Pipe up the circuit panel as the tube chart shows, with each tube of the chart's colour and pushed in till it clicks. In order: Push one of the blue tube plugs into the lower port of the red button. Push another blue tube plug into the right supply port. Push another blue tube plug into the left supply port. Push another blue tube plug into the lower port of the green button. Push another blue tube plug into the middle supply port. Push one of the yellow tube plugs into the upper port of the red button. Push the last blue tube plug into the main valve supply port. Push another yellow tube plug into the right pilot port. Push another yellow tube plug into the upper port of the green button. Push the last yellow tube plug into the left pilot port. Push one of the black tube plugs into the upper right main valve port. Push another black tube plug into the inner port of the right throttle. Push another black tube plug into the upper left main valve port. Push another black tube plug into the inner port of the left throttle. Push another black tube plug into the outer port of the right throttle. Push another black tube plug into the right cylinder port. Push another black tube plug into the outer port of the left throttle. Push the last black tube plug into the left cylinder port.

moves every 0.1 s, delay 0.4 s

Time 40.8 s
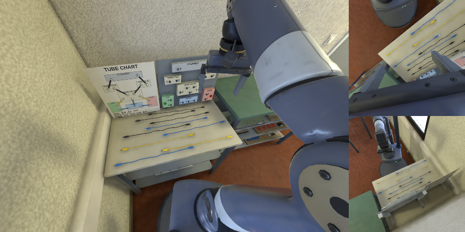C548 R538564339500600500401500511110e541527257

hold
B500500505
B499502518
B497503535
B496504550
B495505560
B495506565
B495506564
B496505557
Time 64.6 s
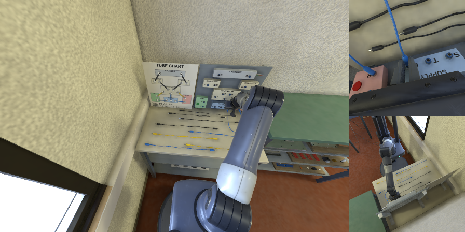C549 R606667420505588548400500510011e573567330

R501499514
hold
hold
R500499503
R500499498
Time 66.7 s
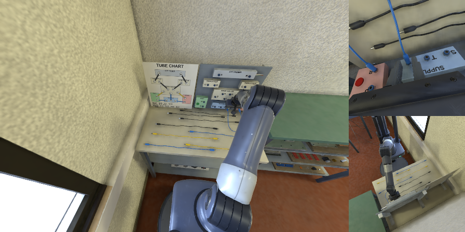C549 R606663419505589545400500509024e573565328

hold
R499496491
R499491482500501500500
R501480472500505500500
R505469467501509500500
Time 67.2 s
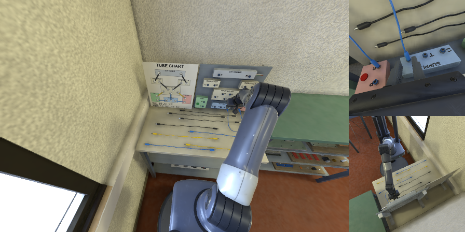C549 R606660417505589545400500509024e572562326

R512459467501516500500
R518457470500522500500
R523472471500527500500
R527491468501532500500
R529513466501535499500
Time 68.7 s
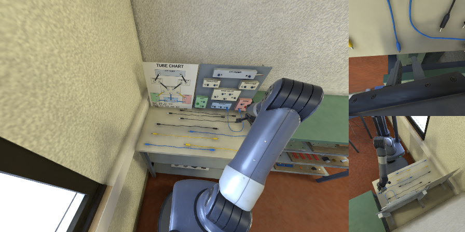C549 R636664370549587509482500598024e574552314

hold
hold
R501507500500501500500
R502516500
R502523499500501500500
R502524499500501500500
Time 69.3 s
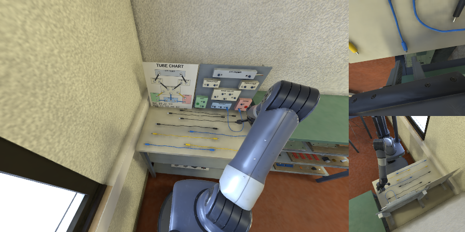C549 R639667367550586504492500600024e577555316

R501521499500501500500
R500516499
R500511499
R500507500
hold
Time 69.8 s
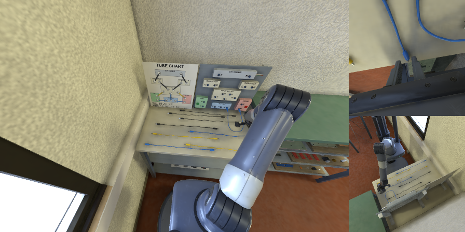C549 R640677367550587503494500600024e580560320

hold
R500501499500500500494
R500500499500500500476
R500499499
hold
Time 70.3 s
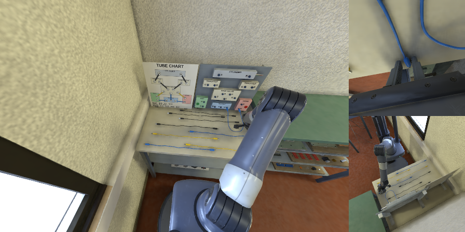C548 R640681367550586503494500600025e581563322

hold
hold
R499494499
R498488499500499500500
R492479497500495500500
R484471494500488500500
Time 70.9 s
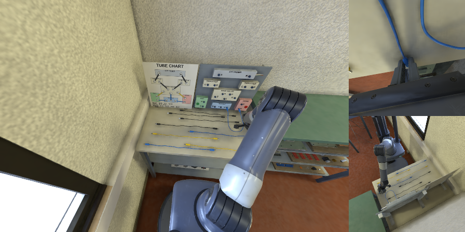C549 R640681367550586503494500600011e581563322

R471466493501479500500
R460467495500471501500
R455469500500466500500
R455472506500465500500
R463481512500471500500
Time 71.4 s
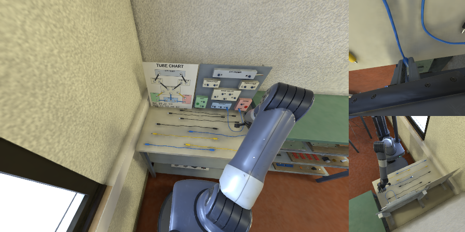C549 R636672366550586507486500599011e577556317

R473491516500479500500
R477497518500482500500
R478497519500482500500
R479499522500482500500
R479502524500482501500
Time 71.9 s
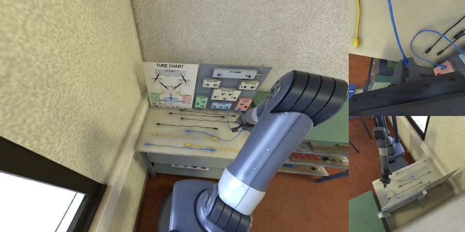C548 R615657367538586533434501575011e565540303

R479505525500482501500
R478505528501481500500
R474506537501478500500
R472508545500476500500
R479510546500481500500
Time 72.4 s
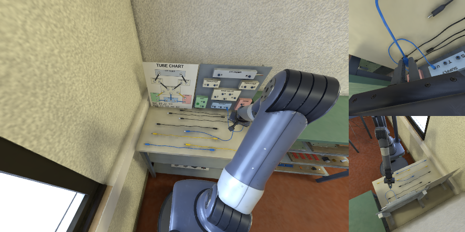C549 R602657379525587543413501549011e563541305

R489510542501489500500
R497507531501495500500
R500504519
R501502508
hold
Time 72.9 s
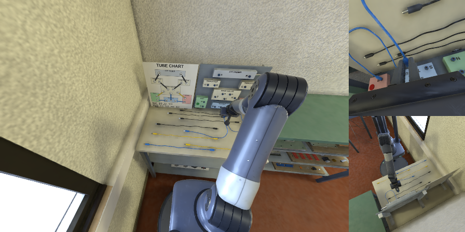C549 R590661400507587549401500514011e563549317

hold
R500499499
R499499500
R495501504
R490504508
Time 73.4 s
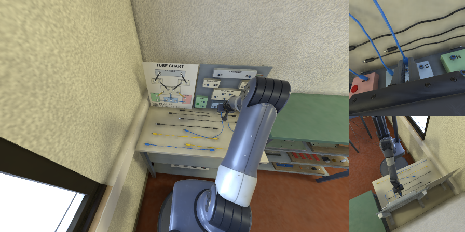C549 R589664409505586550400500509011e564555323

R485507511
R484507513
R488505514
R495502512
R499499510
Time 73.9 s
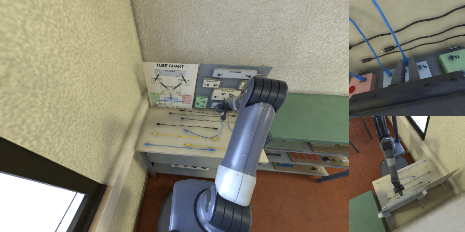C549 R587665411505586550400500509011e563556324

R501499508
R501500508
R501499509
R501499510
R501499511
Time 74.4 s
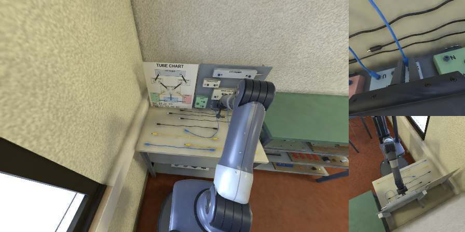C549 R582667418505586550400500510011e561560329

R501499512
R501499513
R501499509
hold
hold
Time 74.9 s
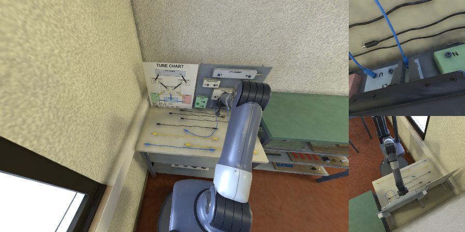C548 R582667423505587549400500510011e561563331

R500499503
R500499497
R500499496
hold
hold
R499499497500500500513
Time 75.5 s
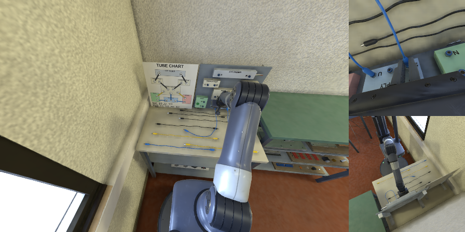C548 R582667424505587549400500510011e561563332

hold
hold
hold
R500497498
R500493496
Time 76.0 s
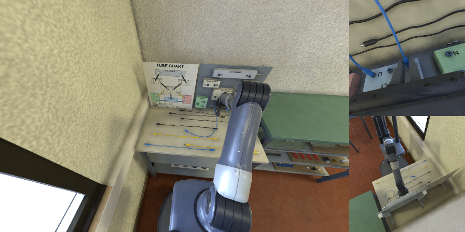C549 R582668423505586550400500510017e561563331

R500487490
R499481481
R494478472500498500500
R486480464500494500500
R474485462499487500500
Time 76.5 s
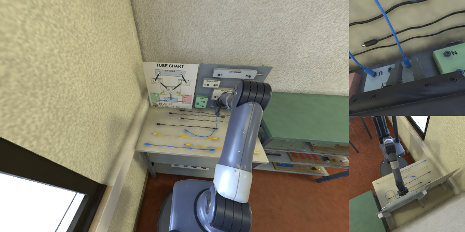C549 R582666422505586551400501510024e561561330

R461490464499480500500
R451495467499475500500
R446497468500472500500
R444499470500470501500
R444501471499470501500
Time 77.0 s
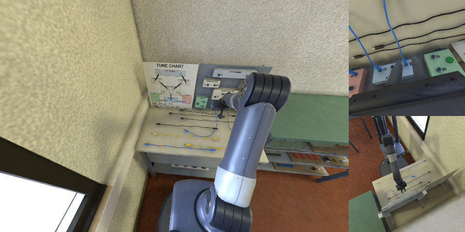C549 R576657407500586551400501500024e558548318

R447505472499472500500
R449512473500473500500
R455518476500476501500
R461522479499479501500
R469520483499483500500
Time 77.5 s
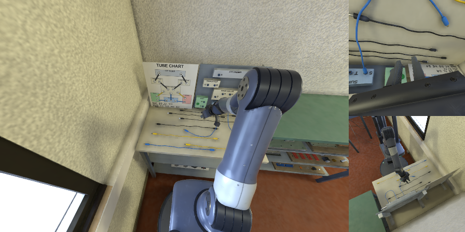C549 R548655391476586544413501451024e551541310

R479515488500488500500
R488508492500493501500
hold
R499500499
hold
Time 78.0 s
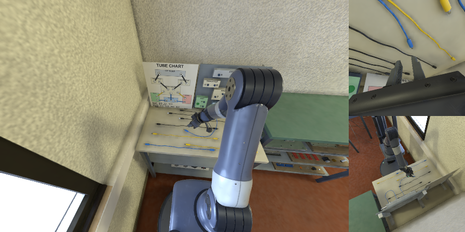C549 R525665379461587530440500420024e545544314

hold
R501506500
R500515501
R500522501
R500524501500499499500
R500521500
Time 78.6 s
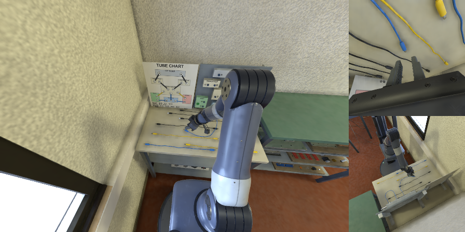C549 R522667377458586528445500417024e544545316

R500515499500500500500
R501510499
R501506500
hold
hold
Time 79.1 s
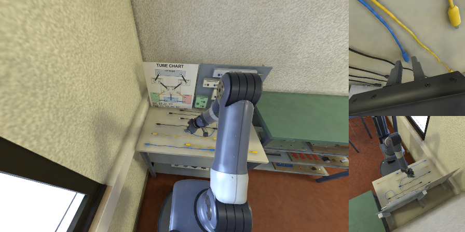C549 R521678378458587527446500416024e544551323

R500500499500500500494
R500499499500500500476
hold
hold
hold
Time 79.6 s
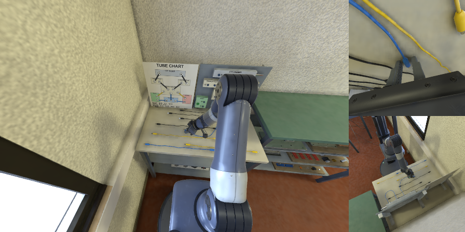C549 R522681378458587527445500416024e544553326

R500498499
R500494499
R502489500500501500500
R508482505500505500500
R516477513501511500500
R529478523501520500500
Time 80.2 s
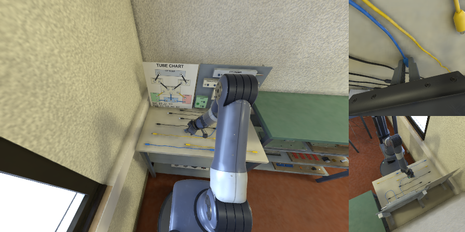C549 R521681378458587527445500416011e544553325

R540480531500529500500
R546482536500533500500
R548484537501534500500
R547488537501534500500
R543492534501532500500
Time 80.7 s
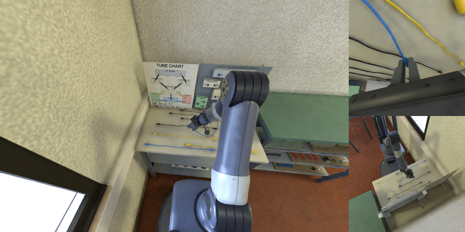C549 R529671383464587534432500427011e546548320

R539497530501529499500
R535500526501525499500
R525502519501518500500
R516501511500512500500
R507500504
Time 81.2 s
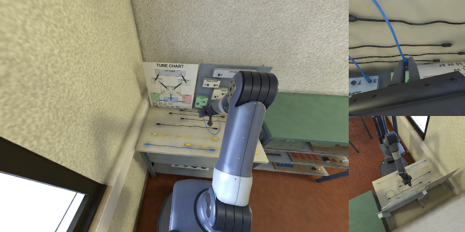C549 R553664403489586549402500479011e550549320

R502500501
hold
hold
R494502502
R489505507
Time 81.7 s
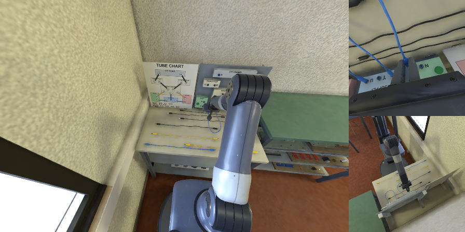C549 R565665412505586550400501509011e552553324

R484507512
R484507514
R488505513
R495502511
R499500509
